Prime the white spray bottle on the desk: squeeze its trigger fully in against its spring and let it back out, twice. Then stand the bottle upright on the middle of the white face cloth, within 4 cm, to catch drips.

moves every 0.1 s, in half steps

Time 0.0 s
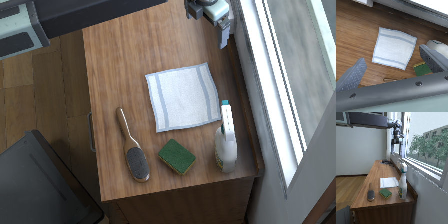C566 R507807443500600499564499423110e483740437

hold
R504500488501504494500
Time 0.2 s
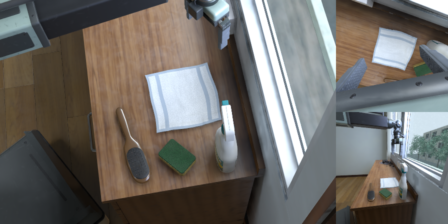C566 R507807443500600499564499423110e483740437

R510498469505510487500
R513496452510514479500
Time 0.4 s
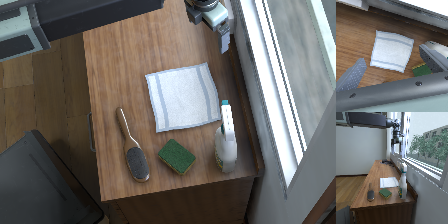C566 R508807440505600501561498421110e481740433

R514492442510516476490
R513490440511516473500
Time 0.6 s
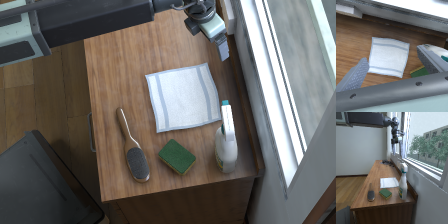C566 R510806432516599505554495416100e476740425

R513486438511518473500
R510480437511518473500
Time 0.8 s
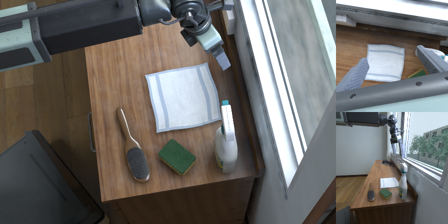C566 R512805426527596508548494412100e471741418

R510478437511518473500
R506476438511518473500
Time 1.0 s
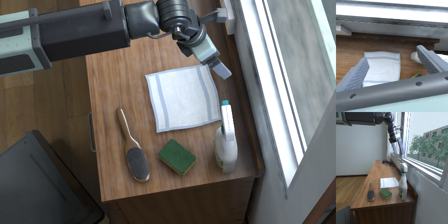C566 R512803420534593509543493410100e465740410

R503472440509518474491
R500468440509518474500
